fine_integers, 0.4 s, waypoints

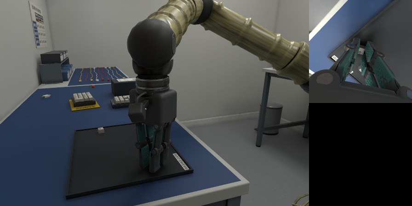R 667 128 892, 0 -1 -100, 80 -60 0, 15. Camera 652 521 1129, 3 -96 -28, -100 -3 -1
66663,12835,89231,28048,14045,-47,1472

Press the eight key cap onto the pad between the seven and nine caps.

67715,10832,92231,28753,12542,-44,2
